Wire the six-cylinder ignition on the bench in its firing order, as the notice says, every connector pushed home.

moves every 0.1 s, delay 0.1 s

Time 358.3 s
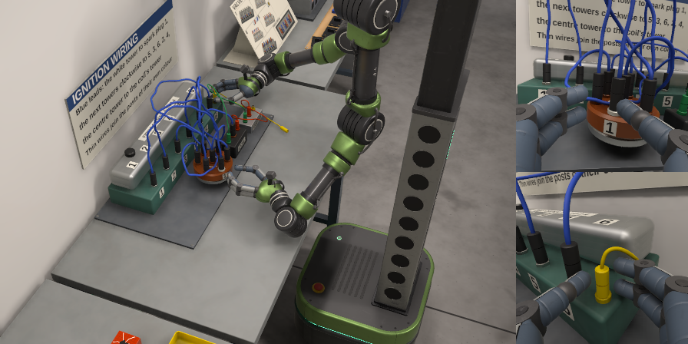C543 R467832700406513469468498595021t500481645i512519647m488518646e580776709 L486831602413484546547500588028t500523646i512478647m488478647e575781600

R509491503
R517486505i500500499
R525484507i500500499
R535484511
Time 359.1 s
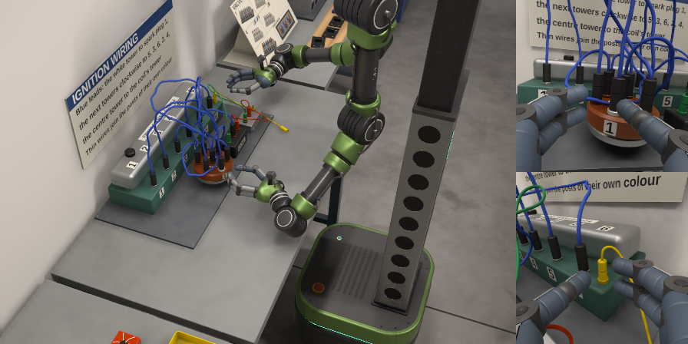C543 R483825706406513469468498595020t500481645i512518646m488518646e597780704 L486831602413484546547500588028t500523646i512478647m488478647e575781600

R549490515
R541491513
R532493510
R519496506
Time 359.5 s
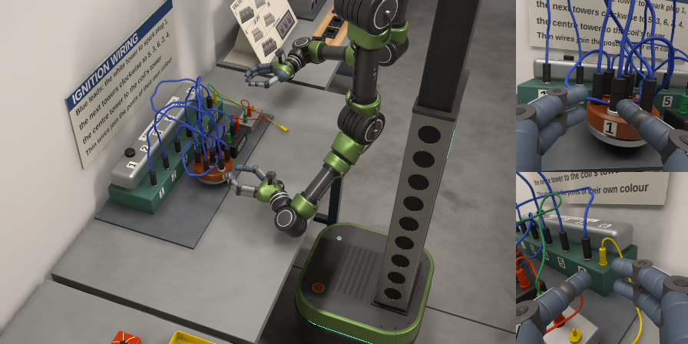C543 R498822711406513469468498595020t500481645i512518646m488518646e608781698 L486831602413484546547500588028t500523646i512478647m488478647e575781600

R510498502
hold
R502499500
hold
hold
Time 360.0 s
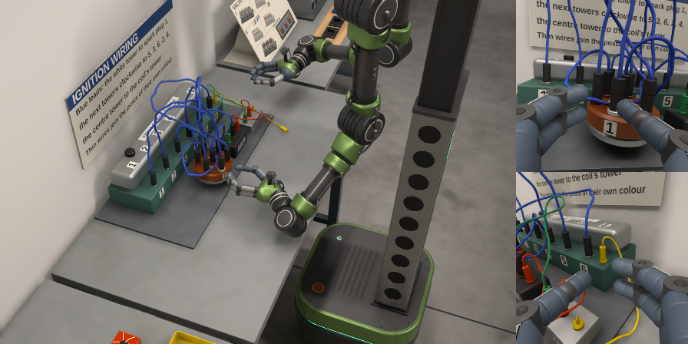C543 R501821712406513469468498595020t500481645i512518646m488518646e610781696 L486831602413484546547500588028t500523646i512478647m488478647e575781600

R502500498499501498500
R502501496499503495500
R504501493498505490500
R506502490497508486500
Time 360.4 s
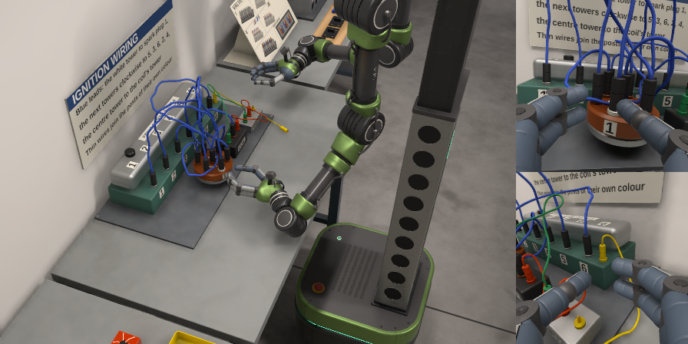C543 R501822711406516470470499595020t500481645i512518646m488518646e611781695 L486831602413484546547500588028t500523646i512478647m488478647e575781600

R508501489496510483500
R510501489495511481500
R510500489495512481500
R511500489495512480500
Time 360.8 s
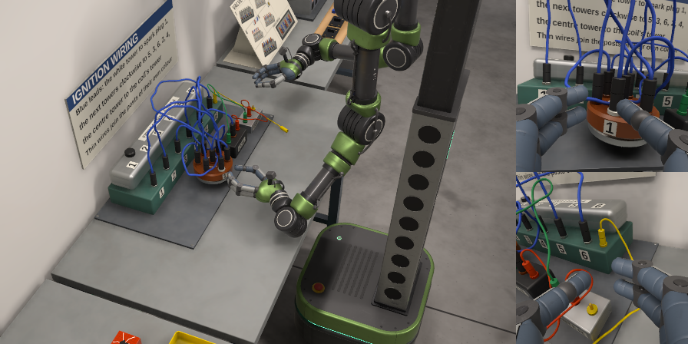C543 R504823708408532479481508598020t500481645i512518646m488518646e618781691 L486831602413484546547500588028t500523646i512478647m488478647e575781600

R511501488495513480500
R511501489495513480500
R511502488495513480500
R511502488495513481500
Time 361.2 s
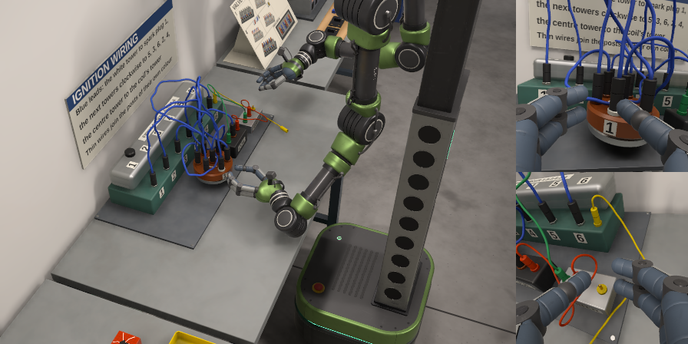C543 R507824705415552490498516599020t500481645i512518646m488518646e626779687 L486831602413484546547500588028t500523646i512478647m488478647e575781600

R511503487495513481500
R512503486495512480500
R512502486495512480500
R512502486495513480500
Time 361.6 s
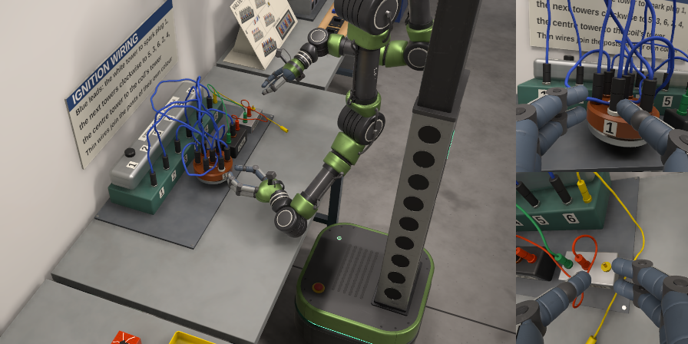C543 R511825701428569497516520597020t500481645i512518646m488518646e632778687 L486831602413484546547500588028t500523646i512478647m488478647e575781600

R512503485495513481500
R513503484495514481500
R513504484495514481500
R513505485495514481500
